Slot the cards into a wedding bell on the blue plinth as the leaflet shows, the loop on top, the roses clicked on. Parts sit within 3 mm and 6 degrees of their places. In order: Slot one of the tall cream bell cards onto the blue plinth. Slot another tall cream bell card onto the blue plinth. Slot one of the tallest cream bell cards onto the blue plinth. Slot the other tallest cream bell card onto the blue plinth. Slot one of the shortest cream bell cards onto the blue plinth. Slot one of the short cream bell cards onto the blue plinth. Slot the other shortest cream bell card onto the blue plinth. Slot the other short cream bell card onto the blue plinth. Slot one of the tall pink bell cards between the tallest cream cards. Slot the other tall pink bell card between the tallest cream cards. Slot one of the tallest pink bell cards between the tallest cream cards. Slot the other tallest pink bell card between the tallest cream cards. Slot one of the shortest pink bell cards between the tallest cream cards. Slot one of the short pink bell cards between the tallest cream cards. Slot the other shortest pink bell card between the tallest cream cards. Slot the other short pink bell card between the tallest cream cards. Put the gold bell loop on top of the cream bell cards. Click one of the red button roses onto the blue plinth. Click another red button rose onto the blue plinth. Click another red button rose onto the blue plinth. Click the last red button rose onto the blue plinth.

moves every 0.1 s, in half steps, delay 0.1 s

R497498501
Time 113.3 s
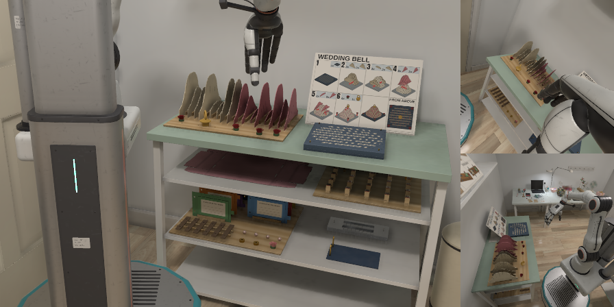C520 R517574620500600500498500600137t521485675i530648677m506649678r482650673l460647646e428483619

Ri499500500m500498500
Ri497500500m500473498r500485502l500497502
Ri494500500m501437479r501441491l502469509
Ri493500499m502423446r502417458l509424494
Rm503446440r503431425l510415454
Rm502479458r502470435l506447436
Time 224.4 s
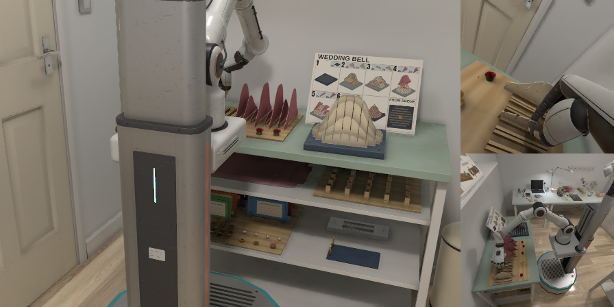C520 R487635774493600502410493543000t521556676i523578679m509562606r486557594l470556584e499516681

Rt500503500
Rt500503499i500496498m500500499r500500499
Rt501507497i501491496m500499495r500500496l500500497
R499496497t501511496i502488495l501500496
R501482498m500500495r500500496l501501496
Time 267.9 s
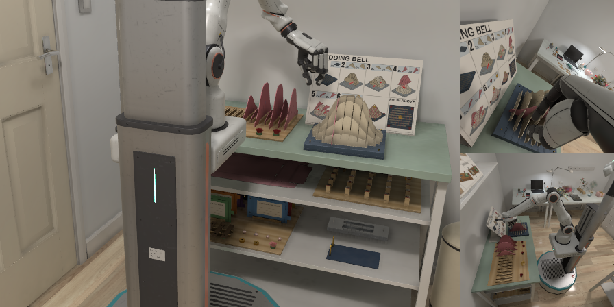C520 R577601727510599497590490459002t521550677i523583679m509561605r486557593l469556584e499492654

R451502569502502505500
R460502559502502505500
R468508550502502505500
R475516537
R485516522501500503500
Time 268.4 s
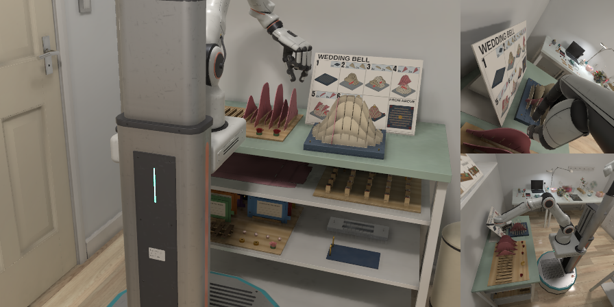C520 R564603746506600497590493456002t521550677i523583679m509562605r486557593l469556584e497500667

R493506508
hold
hold
hold
hold
R501498498
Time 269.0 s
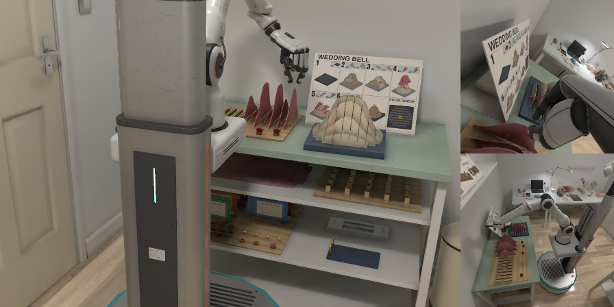C520 R563604747505600498590494456002t521550677i523583679m509562605r486557593l469556584e497501668

hold
R503498499
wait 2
R499498497
R499500497
R495514496501500498500
R493530495501500496500
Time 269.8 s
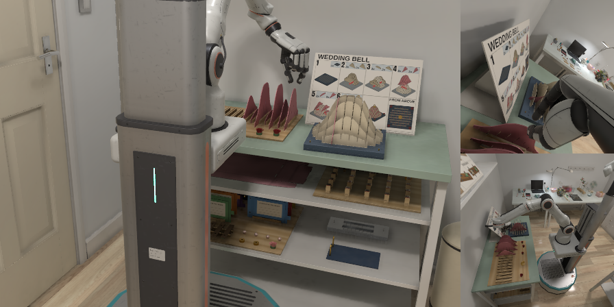C520 R563606747506600498590494456002t521550677i523583679m509562605r486557593l469556584e497501668

R494532498501500496500
R497526497
R499522497
R501520498
R501510498
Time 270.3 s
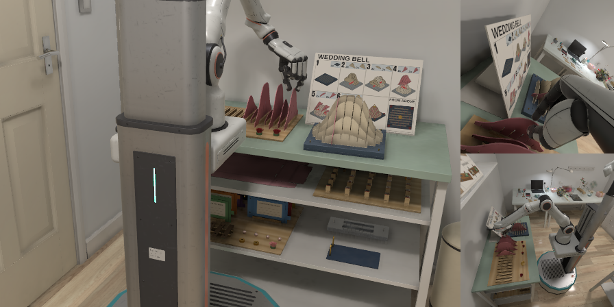C520 R562613747508600498590493456002t521550677i523583679m509562605r486557593l469556584e497503670

hold
hold
Rt500503500i500496500
Rt500506500i500494500
Ri500494500
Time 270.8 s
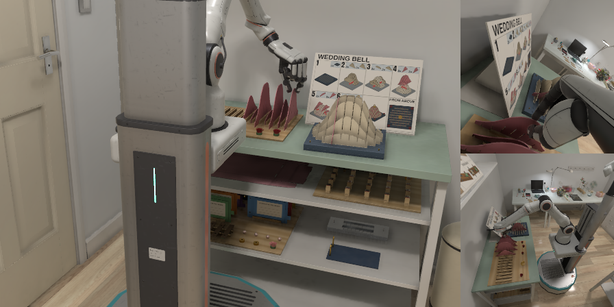C520 R562614747507600498590493456000t521552677i523580679m509562605r486557593l469556584e497503671

Rt500505500i501493500
R499496497t500505500
R499480497t501503499i501495498
R501466498t501508497i502491497m500500496r500500497l501500498
R501460498t501512495i502487495r500500496l501501496
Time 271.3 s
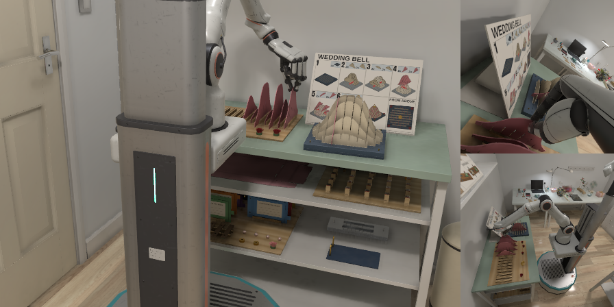C520 R562611747508600499590493456000t521556677i523576679m509562605r486557593l469556584e497503670

R499466497m500500495r500500496
R501478498t501513496m500500495r500500496l501501496
Rr500500496l501501497
Rm500500496r500501496l500501497
R499500497m500500496r499501496l500501497
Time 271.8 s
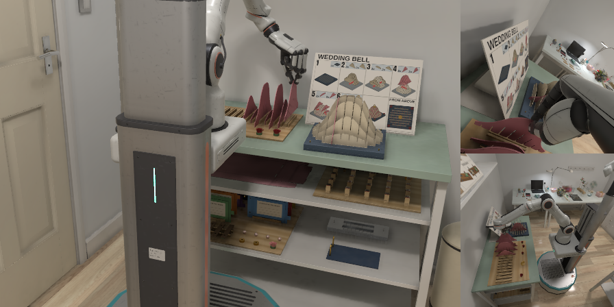C520 R563605746507600499590493456000t521557676i523575678m509562597r486558586l470558578e496501668

hold
Rm500500496r500501496l500501497
R501480498m500500496l500501497
R501450498
R501420498m500502498r499502498l500500498
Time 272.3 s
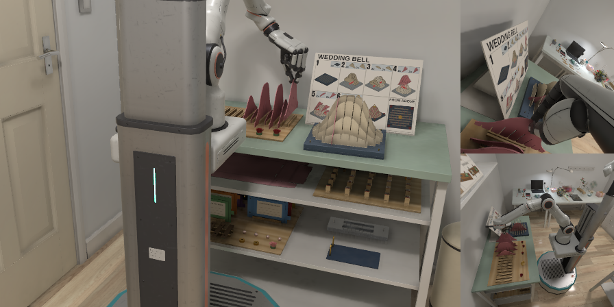C520 R563601746508600499590493456000t521557676i523575678m509562591r486559581l469559573e496499666

R500404496
R507394488
R517390472
R533406449
R546438426498500499500
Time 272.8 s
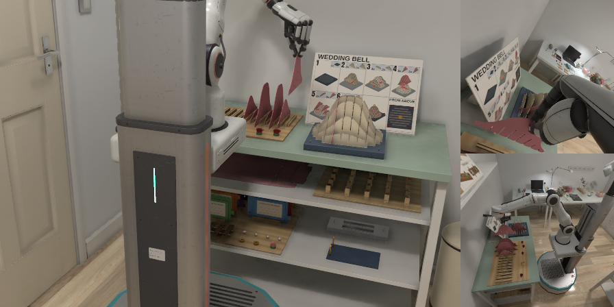C520 R566574741508600499590493456000t521557676i523575678m509564590r486561580l469559572e494492656

R559466409
R567482401
R573492402
R578496406499498497500
R581496414
